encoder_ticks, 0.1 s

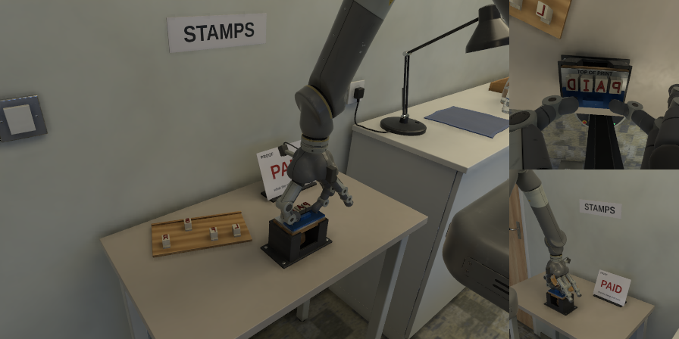R joints -21 34 -10 124 11 27 78, 488 91 105, 0 2 -100, 2 -100 -2, 46, tips 0 -36 158, 30 120 161, 0 33 160, -30 120 161. Torso joints 841. Base. Camera 0 613 599, 71 -53 -47, -59 -81 2
1814,2432,1929,3455,2171,2360,2930,46,0,-36,158,30,120,161,0,33,160,-30,120,161,841,0,0,2048

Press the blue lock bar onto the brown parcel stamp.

1814,2431,1929,3455,2171,2360,2930,46,0,-36,158,30,123,158,0,33,160,-30,124,157,841,0,0,2048
